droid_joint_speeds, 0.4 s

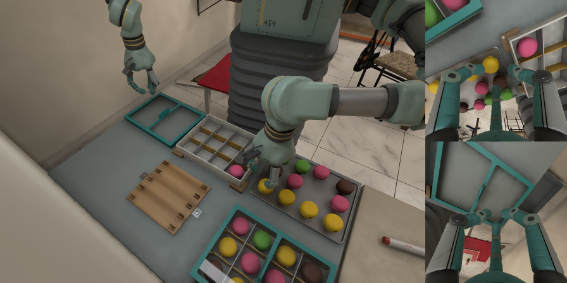R joints 107 83 -115 133 -125 99 -57, 318 -386 120, 0 0 -100, -23 -97 0, 21, tips 0 -19 147, 16 9 146, -16 9 147. L joints 84 25 -95 103 -128 101 -48, 466 72 78, -1 -1 -100, -10 -100 1, 48, tips 0 32 147, 28 -16 147, -28 -16 146. Torso joints 463. Base. Camera 801 77 553, -60 -28 -75, -40 92 -2

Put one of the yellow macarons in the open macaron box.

[0.00, 0.00, 0.00, 0.00, 0.00, 0.00, 0.00, 0.85, 0.000, 0.000, 0.000, 0.000, 0.000, 0.000, 0.000, 0.000, 0.000, -0.03, 0.02, -0.02, -0.01, -0.03, -0.04, -0.02, 0.66, 0.000, 0.000, 0.000, 0.000, 0.000, 0.000, 0.000, 0.000, 0.000, 0.000, 0.000, 0.000, 0.000]
